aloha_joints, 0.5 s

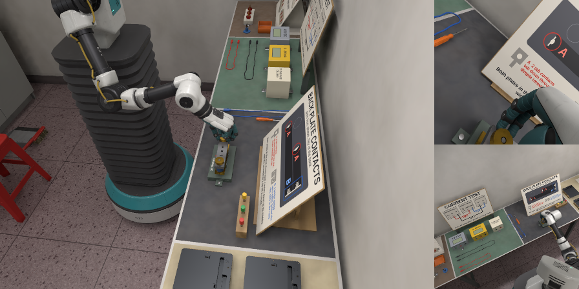R joints 19 24 93 27 -74 -3, 534 -363 89, 0 1 -100, 100 8 0, 21, tips 14 29 124, 24 65 126, 6 65 125, -10 40 60, -21 40 54. Torso joints 394. Base. Camera 676 -1169 877, -14 69 -71, 99 15 -5
[0.329, 0.420, 1.620, 0.468, -1.290, -0.059, 0.22, 0.014, 0.029, 0.124, 0.024, 0.065, 0.126, 0.006, 0.065, 0.125, -0.010, 0.040, 0.060, -0.021, 0.040, 0.054, 0.394, 0.000, 0.000, 0.000]

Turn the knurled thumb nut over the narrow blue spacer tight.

[0.453, 0.107, 1.410, -0.446, -1.501, 0.978, 0.07, 0.016, 0.035, 0.123, 0.023, 0.060, 0.125, 0.006, 0.063, 0.124, -0.010, 0.041, 0.057, -0.021, 0.041, 0.052, 0.394, 0.000, 0.000, 0.000]
